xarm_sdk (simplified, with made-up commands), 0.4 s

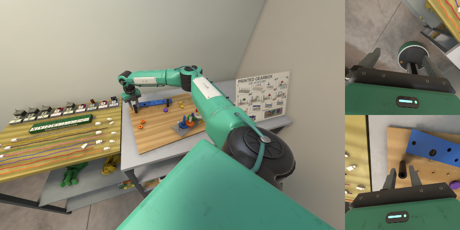R 728 -315 66, -1 0 -100, -12 -99 0, 34. L 534 300 267, 0 0 -100, 0 -100 0, 110. Base. Head -46 44. Camera 113 -59 582, 50 -52 -70, -72 -70 0
right.set_servo_cartesian([727.8, -315.0, 66.2, -179.8, 0.4, -6.8])
right.set_gripper_position(260)
left.set_servo_cartesian([534.2, 299.7, 266.7, 180.0, 0.2, 0.0])
left.set_gripper_position(850)
base.move(0.0, 0.0, 0.0)
head.move(-45.7, 44.0)

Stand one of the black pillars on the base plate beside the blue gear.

right.set_servo_cartesian([727.8, -315.2, 65.8, -179.8, 0.3, -6.8])
right.set_gripper_position(0)
left.set_servo_cartesian([534.1, 299.7, 266.8, 180.0, 0.1, 0.0])
